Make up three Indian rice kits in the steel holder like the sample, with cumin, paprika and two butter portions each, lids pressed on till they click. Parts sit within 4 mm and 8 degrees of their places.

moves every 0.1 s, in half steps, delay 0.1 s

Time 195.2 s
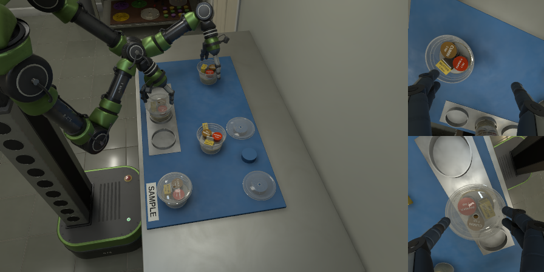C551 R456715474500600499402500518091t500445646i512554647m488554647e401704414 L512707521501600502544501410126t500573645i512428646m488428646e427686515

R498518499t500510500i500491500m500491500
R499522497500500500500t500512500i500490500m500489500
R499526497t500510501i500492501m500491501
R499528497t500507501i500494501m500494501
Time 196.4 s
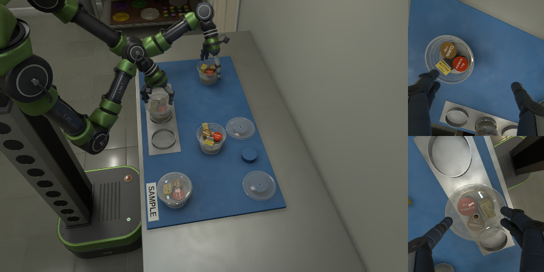C551 R456715474499600499402500518085t500449646i512551647m488551647e401704414 L512707521501600502544501410126t500573645i512428646m488428646e427686515

Rt500498500i500501500m500501500
hold
Rt500498500
hold
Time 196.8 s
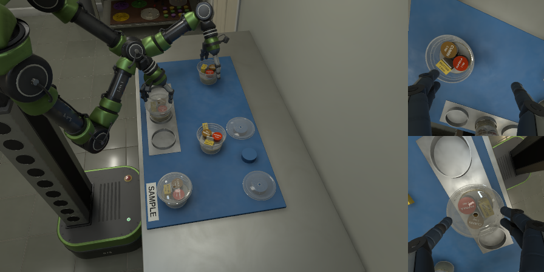C551 R456713474500600499402500517087t500447646i512552647m488551647e401704415 L512707521501600502544501410126t500573645i512428646m488428646e427686515

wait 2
R509486485500502500500 L495496524500498500500
R524476467500504500500 L493498552497494501500
R556468433500508500500 L490512586497490501500
R583470404500512500500 L488532600496488503500
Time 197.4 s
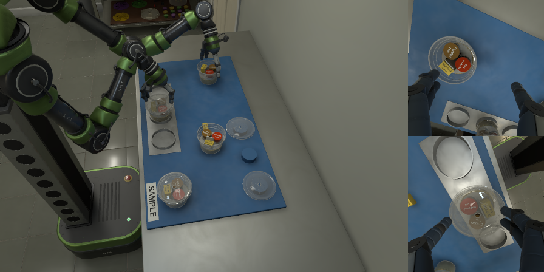C551 R457712473500600500402500518087t500447646i512552647m488552647e402703415 L512706524501600502545501411126t500573645i512428646m488428646e427685517

R602476382500516500500 L488542581
R609480372501516498500 L493542548
R604486379501514498500 L496530518500498500500
R592490391499514497500 L496518503
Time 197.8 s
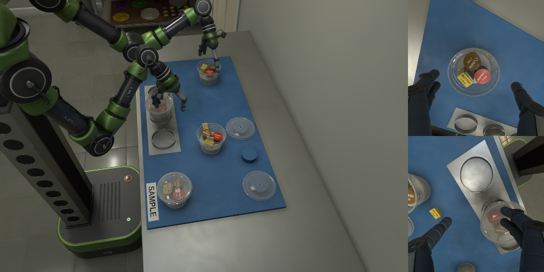C551 R472708456499600500403499526087t500447646i512552647m488552647e407703411 L510712538500600500549500413126t500573645i512428646m488428646e426685523

R569494415
R548496441498508499500 L496504498
R524498467
L498500499
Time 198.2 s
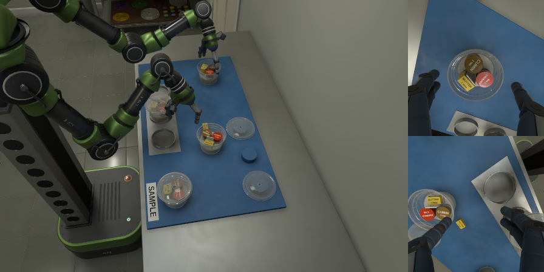C551 R485706441500600500405500532087t500447646i512552647m488552647e412703408 L510715538500600500550500413126t500573645i512428646m488428646e425685523

hold
R499498497
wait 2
Rt500491500i500509500m500509500 L498512499
Rt500483500i500518500m500518500 L498526499
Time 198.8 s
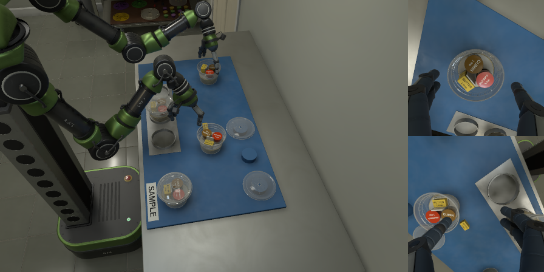C551 R487706440500600500405500532087t500447646i512552647m488552647e413703408 L510715538500600500550500413126t500573645i512428646m488428646e425685523

Rt500482500i500519500m500519500 L496534498
Rt500486499i500514499m500514499 L496530498
L499522497
L499516497
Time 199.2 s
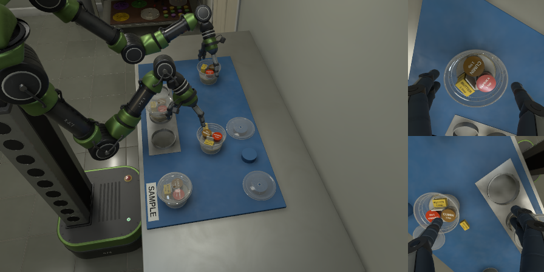C551 R487706440500600499405500532126t500428646i512571647m488571647e413703408 L510719538500600500550500413126t500573645i512428646m488428646e424686522

Ri500501500m500501500
hold
hold
hold
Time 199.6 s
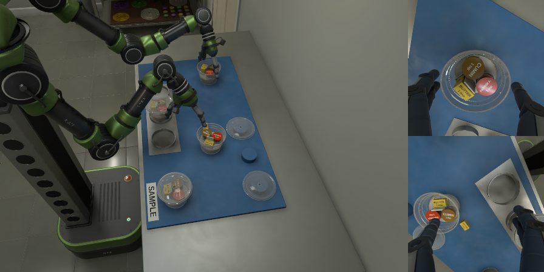C551 R487706440500600500405500532126t500425645i512574646m488574646e413703408 L510722538500600500550500413126t500573645i512428646m488428646e424687522

Lt500491500i500509500m500509500
Lt500488500i500512500m500513500
Lt500488500i500512500m500512500
Lt500499500i500501500m500501500
Lt500496502i500502502m500502502
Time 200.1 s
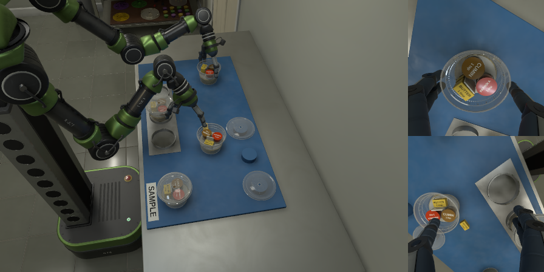C551 R487706440500600500405500532126t500425645i512574647m488574646e413703408 L510722538500600500550500413109t500564645i512438646m488438646e424687522

Lt500491503i500506502m500506502
Lt500489503i500507502m500508502
Lt500489501i500508501m500509501
Lt500490501i500508501
L498496499
R505500489 L495488497501498498500
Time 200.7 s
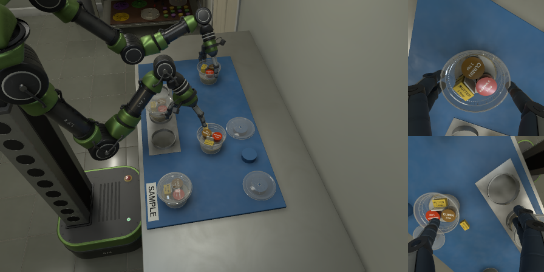C551 R487706440500600500405500532126t500425645i512574647m488574646e413703408 L510722538500600500550500413108t500563646i512438647m488438647e424687522

R520500472501504498500 L491476496
R546500444501506498500 L471460486501494498500
R574498413501512498500 L439450469500486500500
R596498386500514500500 L405446453500478500500
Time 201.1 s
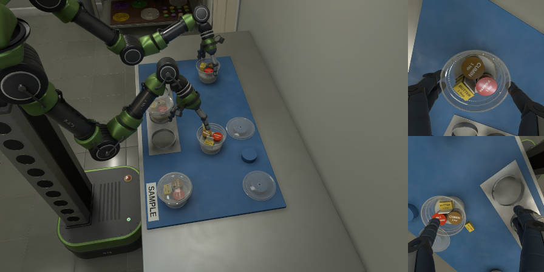C551 R491707435500600500406500534126t500425645i512574647m488574646e414703407 L508718537501600500551500414108t500563646i512438647m488438647e423688522

R609498372500516500500 L382450440500472500500
R614498366500516500500 L368458433500468500500
R615498364501518498500 L362466431499466502500
R615498364499518497500 L360474432499466502500
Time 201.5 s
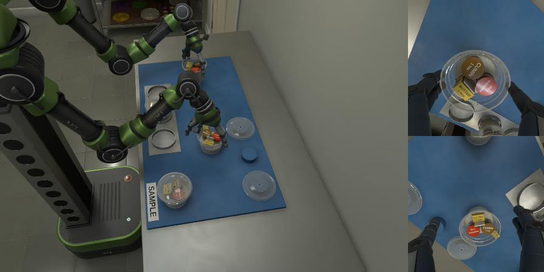C551 R509707415499600500409499542126t500425645i512574647m488574646e423700403 L490711528501600501564500423108t500563646i512438647m488438647e410697516

R615500364499518497500 L360482432499466502500
R610500371499516497500 L360490432499466502500
R602498382499514497500 L362496432499466502500
R583498404499512497500 L372506438500468500500
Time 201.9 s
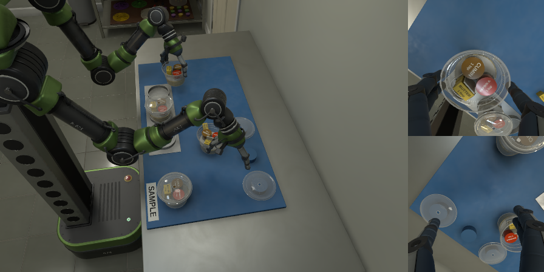C551 R527707394499600500414499551126t500425645i512574647m488574646e436694397 L468708517501600501577500437108t500563646i512438647m488438647e391704508

R560498429 L390520448500474500500
R536498457499506497500 L419528462500482500500
R517498477 L450528479499488502500
L477522492
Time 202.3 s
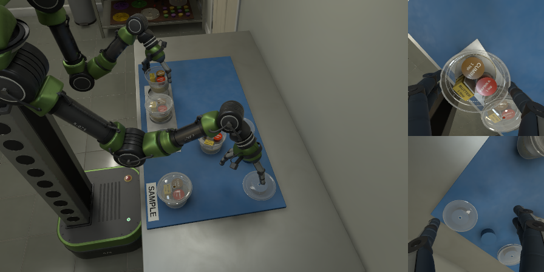C551 R537707382500600500416500555126t500425645i512574647m488574646e444689392 L451711509501600501585500448108t500563646i512438647m488438647e370707501

L492516498
R500498500500500500500
L498504499
hold
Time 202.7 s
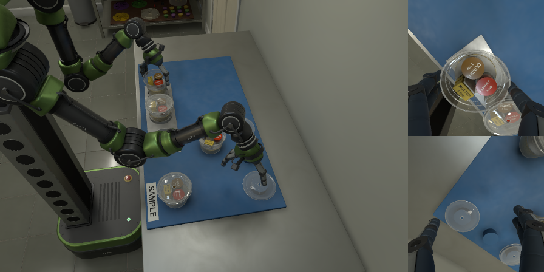C551 R538707382500600500417500555126t500425645i512574647m488574646e445688391 L450714509500600501586500450108t500563646i512438647m488438647e365707499

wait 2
R497498501
hold
R496498503
R496498503
R496498503
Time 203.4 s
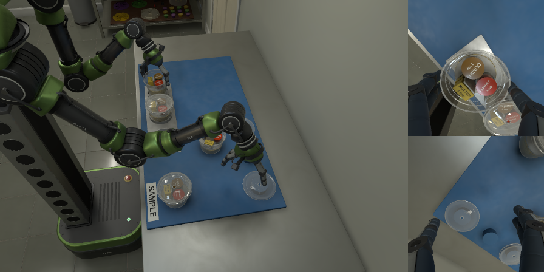C551 R538707382500600500417500555126t500425645i512574647m488574646e445688392 L450715508500600501586500450108t500563646i512438647m488438647e365707499

hold
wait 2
L500500500498502499500
L502504501498504499500
L502514501
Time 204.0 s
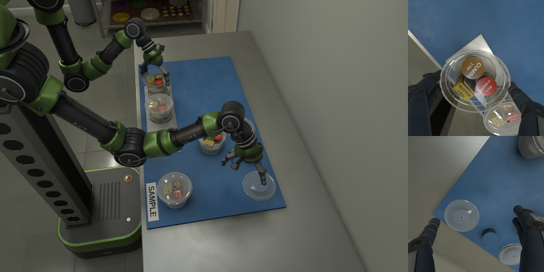C551 R538707382500600500417500555126t500425645i512574647m488574646e445688392 L450715508500600500586500449108t500563646i512438647m488438647e365707499

L499524502
L497528501
L497526501
L497520501
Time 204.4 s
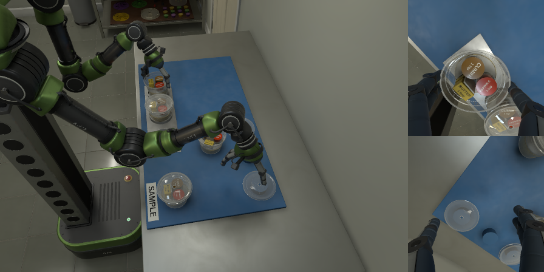C551 R538707382500600500417500555126t500425645i512574647m488574646e445688392 L450719509500600500586499448108t500563646i512438647m488438647e364707499

L498512499
L498506499
hold
hold
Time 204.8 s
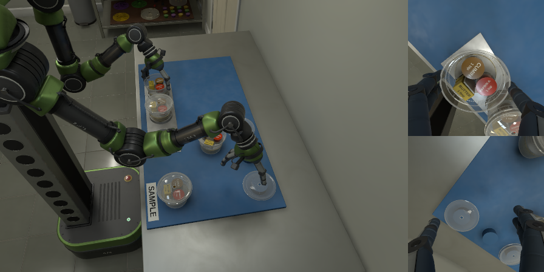C551 R538707382500600500417500555126t500425645i512574647m488574646e445688392 L450721509501600500586499448108t500563646i512438647m488438647e362707498

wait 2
L497500501t500492502i500506501m500507501
Lt500497501i500502501m500502501
Lt500501500i500499500m500499500
Lt500502500i500498500m500498500
Lt500503500i500497500m500497500
Lt500504500i500495500m500495500
Lt500504500
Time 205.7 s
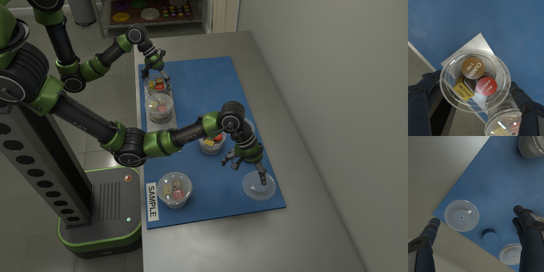C551 R538707382500600500417500555126t500425645i512574647m488574646e445688392 L450721509500600500586500448114t500566646i512435647m488435647e362707498

Lm500497500
L498496499
L498480499
L502462496
L517444477501504498500
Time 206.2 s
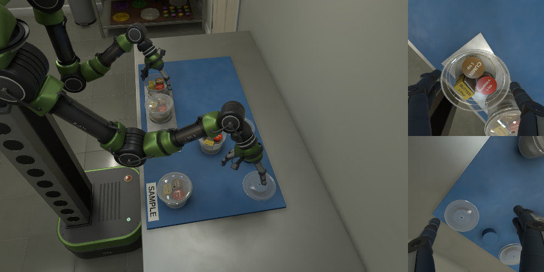C551 R538707382500600500417500555126t500425645i512574647m488574646e445688392 L450720508500600500586500448122t500570646i512431647m488431647e362707498

L538438452502506496500
L563444417503510495500
L584454393504514495500
L596466377504516495500
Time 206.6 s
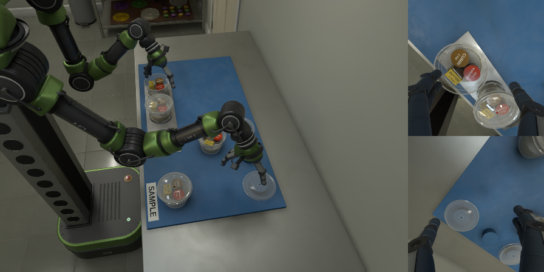C551 R538707382500600500417500555126t500425645i512574647m488574646e445688392 L457711500502600501584499445122t500570646i512431647m488431647e371707500

L601474371505516494500
L600482368505516494500
L600486368505516494500
L600492368505516494500
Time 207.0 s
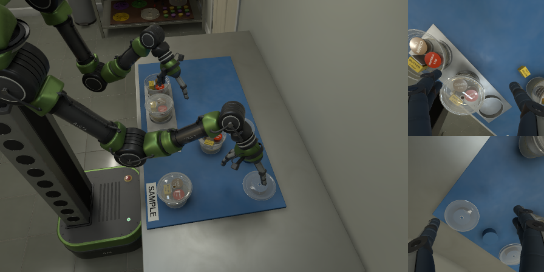C551 R538707382500600500417500555126t500425645i512574647m488574646e445688392 L474707480505600504578499438122t500570646i512431647m488431647e388705498

L602496369505516494500
L602502369506516492500
L602506369506516492500
L601510371506516492500
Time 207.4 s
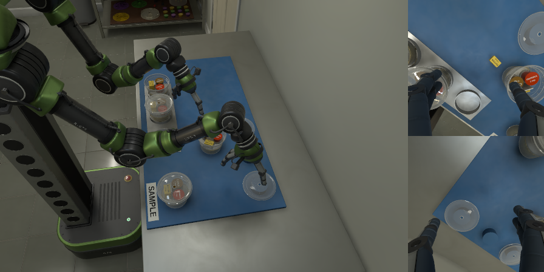C551 R538707382500600500417500555126t500425645i512574647m488574646e445688392 L491706459508599508572500431122t500570646i512431647m488431647e403700490

L599516374505516494500
L588524389505516494500
L573532406503514495500
L549534439
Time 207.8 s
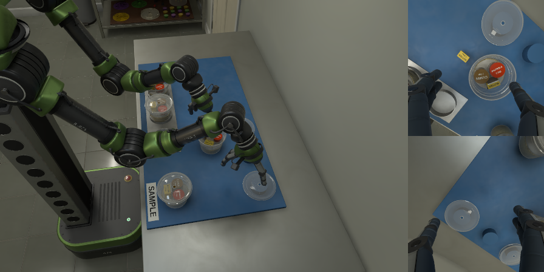C551 R538707382500600500417500555126t500425645i512574647m488574646e445688392 L506709439512599511566500425122t500570646i512431647m488431647e416692479

L525532470
L509524491
L502516501
L499508502501500498500
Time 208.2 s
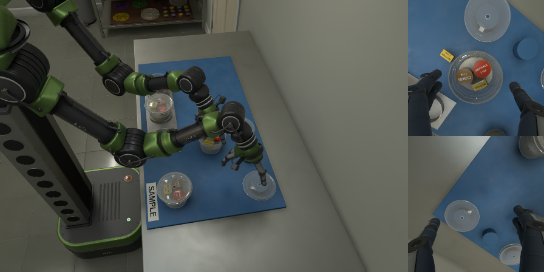C551 R538707382500600500417500555126t500425645i512574647m488574646e445688392 L511714433513599510564500423122t500570646i512431647m488431647e419689476

hold
hold
hold
hold
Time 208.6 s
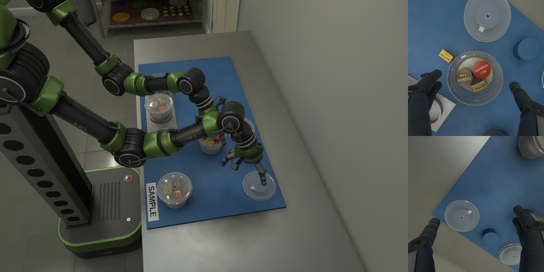C551 R538707382500600500417500555126t500425645i512574647m488574646e445688392 L511715433513598511564500423122t500570646i512431647m488431647e419689476

hold
hold
L497498505
hold
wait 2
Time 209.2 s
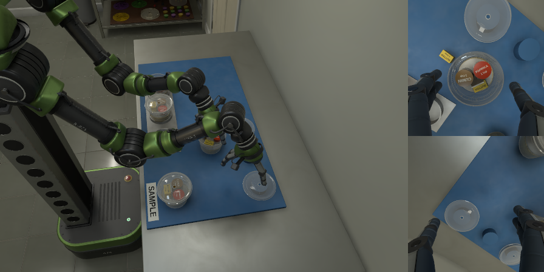C551 R538707382500600500417500555126t500425645i512574647m488574646e445688392 L511715433513598511564500423122t500570646i512431647m488431647e419689476

hold
L496512503t500503500i500497500m500497500
L496526503
L496534503
L499532502
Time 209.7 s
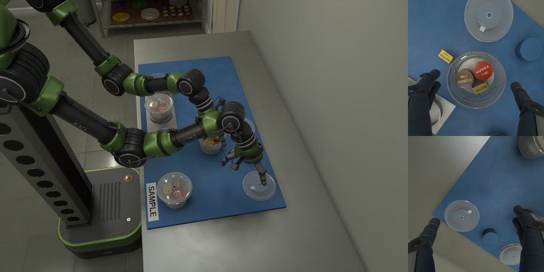C551 R538707382500600500417500555126t500425645i512574647m488574646e445688392 L511717433513598511564500423126t500573646i512429647m488428647e418690476

L499524502
L497516501
hold
hold
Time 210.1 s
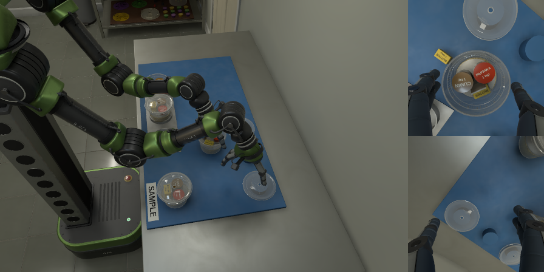C551 R538707382500600500417500555126t500425645i512574647m488574646e445688392 L511721433513598511564500423126t500573646i512428647m488428647e417690477

hold
hold
Lt500492500i500508500m500508500
Lt500488500i500511500m500512500
Lt500489500i500510500m500511500
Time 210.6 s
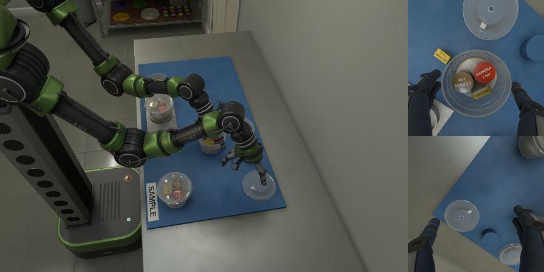C551 R538707382500600500417500555126t500425645i512574647m488574646e445688392 L511722433513598511564500423119t500569646i512433647m488432647e417691477

Lt500500501i500497500m500498500
Lt500499502i500499501m500498501
Lt500494503i500503502m500503502
Lt500490502i500507502m500507502
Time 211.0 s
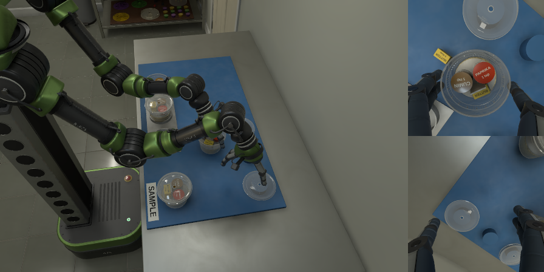C551 R538707382500600500417500555126t500425645i512574647m488574646e445688392 L511722433513598511564500423114t500566646i512435648m488435647e417691477

Lt500491502
Lt500491501i500506501m500506501
Li500507501
Lm500507501
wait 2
L499496502
L497490501
L495478502500502500500
L478464505500512500500
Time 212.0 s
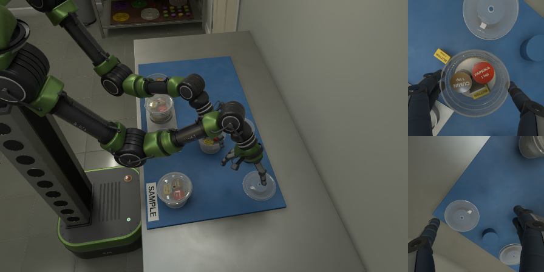C551 R538707382500600500417500555126t500425645i512574647m488574646e445688392 L511722433513598511564500423108t500563647i512437648m488438648e417691477

L450450507499528502500
L422444512498546504500
L400448515498558504500
L386456517498568504500
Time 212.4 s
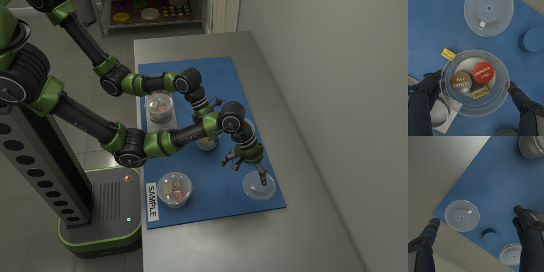C551 R538707382500600500417500555126t500425645i512574647m488574646e445688392 L505715434514599509554500416108t500563647i512437648m488438648e415692478

L381466519499570502500
L379474518499572502500
L379482518499572502500
L379490518498572499500
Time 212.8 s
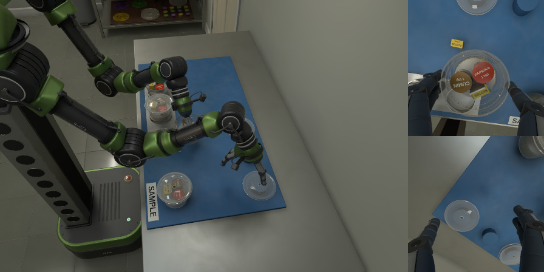C551 R538707382500600500417500555126t500425645i512574647m488574646e445688392 L487710436516599503520500402108t500563647i512437648m488438648e407698483

L383498518498570499500
L395510517499562497500
L414522513501550498500
L438530509500536500500
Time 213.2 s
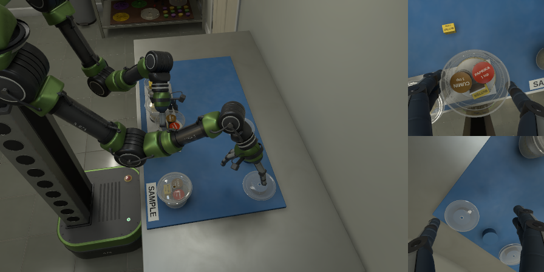C551 R538707382500600500417500555126t500425645i512574647m488574646e445688392 L469709439517599496481500402108t500563647i512437648m488438648e397702487

L464528505
L483522503
L495512502
L497508501
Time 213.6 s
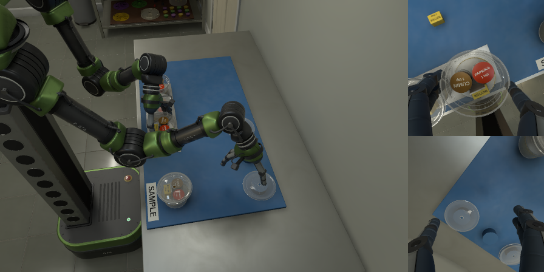C551 R538707382500600500417500555126t500425645i512574647m488574646e445688392 L462714440516598494466500406108t500563647i512437648m488438648e391704490

hold
hold
hold
hold
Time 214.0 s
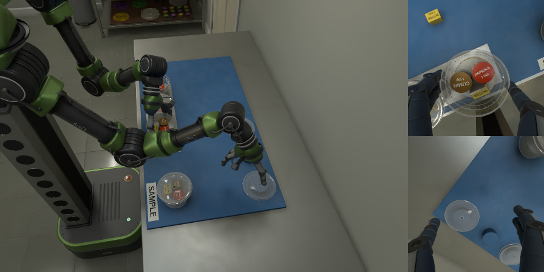C551 R538707382500600500417500555126t500425645i512574647m488574646e445688392 L462715440516599494466500406108t500563647i512437648m488438648e391704490

L499510502
L501524503
L501530503
L499528502
L497520501
